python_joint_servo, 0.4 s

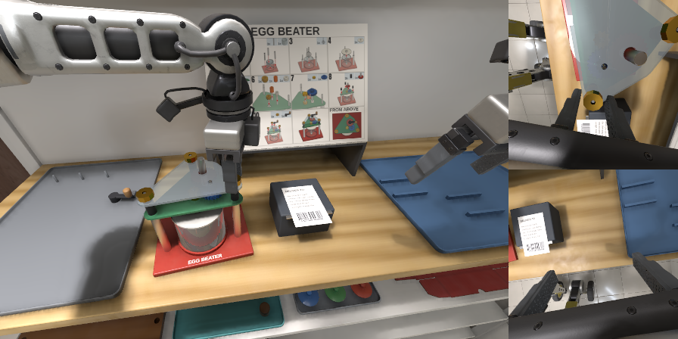R joints 109 78 -80 125 -82 95 38, 376 -300 227, 34 6 -94, 18 -98 0, 110. L joints 113 18 -101 92 -68 86 154, 426 28 175, -1 0 -100, 99 -13 -1, 35. Torso joints 383. Base. Camera 127 -2 420, 80 -2 -60, -2 -100 0
right.servo_j([1.906, 1.369, -1.403, 2.190, -1.435, 1.654, 0.666])
right.gripper.move(0.110)
left.servo_j([1.973, 0.314, -1.760, 1.611, -1.185, 1.502, 2.690])
left.gripper.move(0.035)
torso.move(0.383)
base.move(0.000, 0.000, 0.000)

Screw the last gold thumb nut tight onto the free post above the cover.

left.gripper.move(0.000)
